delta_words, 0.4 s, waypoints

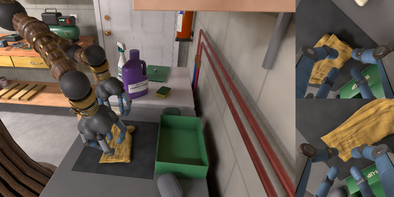R -143 515 515, 22 96 17, 94 -25 22, 44, tips 0 -31 179, 31 0 179, 0 32 179, -31 0 178. L -135 514 704, 27 96 -7, 20 2 98, 45, tips 0 32 179, 32 0 179, 0 -32 179, -32 0 179. Base. Camera 610, 0 52 85, 100 0 0

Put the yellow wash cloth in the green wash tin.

R right 26 down 17 tipnear 5 ccw 13 tipleft 6 open 1t500500500i500500500m500500500r500500500 L right 28 down 17 near 9 tipaway 1 ccw 26 tipleft 8 open 1t500500500i500499500m500500500r499500500 B500500500
